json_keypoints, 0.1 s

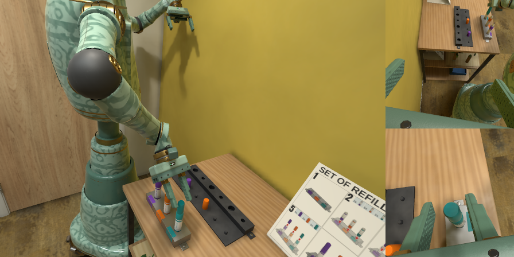R 253 -540 154, 31 -64 -71, -90 -43 0, 40. L 362 243 564, 16 -75 -64, -98 -18 -3, 110. Base. Camera 121 -985 636, 26 85 -46, 97 -23 12
{"right": {"points": [215.7, -463.9, 239.1, 279.6, -527.4, 154.4, 225.7, -553.2, 154.2]}, "left": {"points": [342.2, 332.4, 641.3, 297.6, 230.7, 562.1, 425.4, 254.6, 566.1]}, "base": [0.0, 0.0, 0.000]}

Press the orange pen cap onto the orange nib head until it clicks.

{"right": {"points": [226.7, -453.9, 271.3, 295.1, -512.5, 186.6, 243.3, -542.2, 186.4]}, "left": {"points": [342.1, 332.8, 641.2, 297.6, 231.0, 562.0, 425.3, 254.9, 566.0]}}
